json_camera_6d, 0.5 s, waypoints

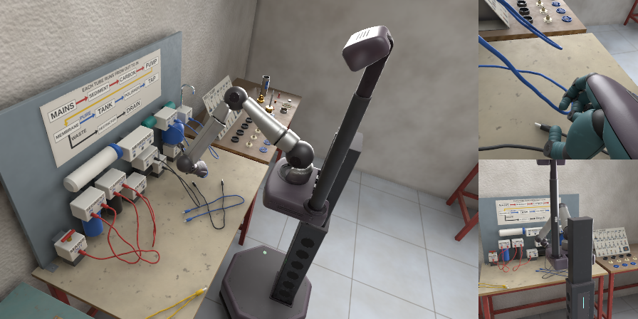R -231 60 1554, -42 40 82, 82 -24 53, 13, tips 17 27 106, 17 67 107, 6 44 74, -10 40 66, -21 39 60. Base. Camera 1161, 14 -78 -62
{"arm": {"position": [-0.231, 0.060, 1.554], "rotation": [-0.404, -0.887, 0.224, 0.815, -0.237, 0.528], "gripper": 0.013, "thumb": [0.017, 0.027, 0.106], "index": [0.017, 0.067, 0.107], "middle": [0.006, 0.044, 0.074], "ring": [-0.010, 0.040, 0.066], "little": [-0.021, 0.039, 0.060]}, "base": [0.000, 0.000, 0.000]}

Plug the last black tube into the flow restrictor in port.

{"arm": {"position": [-0.248, 0.122, 1.595], "rotation": [-0.386, -0.895, 0.223, 0.833, -0.234, 0.501], "gripper": 0.014, "thumb": [0.017, 0.027, 0.106], "index": [0.017, 0.067, 0.108], "middle": [0.006, 0.044, 0.075], "ring": [-0.010, 0.041, 0.066], "little": [-0.021, 0.039, 0.060]}, "base": [0.001, 0.000, 0.001]}
